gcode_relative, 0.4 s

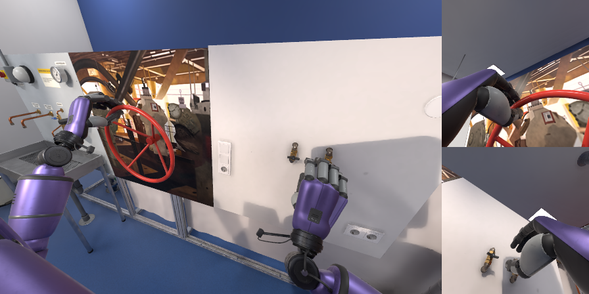R 756 -87 1167, 100 -1 0, 0 -15 99, 43, tips 26 47 217, 37 116 219, 7 116 219, -22 117 213, -48 121 191. L 709 833 1346, 99 -1 -14, -14 -28 -95, 13, tips 26 -63 217, 37 -101 219, 7 -102 218, -22 -99 212, -48 -102 191. Camera 132 35 1558, 82 33 -47, 37 -93 0

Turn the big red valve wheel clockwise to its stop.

T1 G91 G1 X1.4 Y39.0 Z0.3 A-7.2 B0.0 C-0.1 S42.2
T2 G91 G1 X0.6 Y-87.0 Z4.9 A22.6 B0.6 C0.2 S0.1
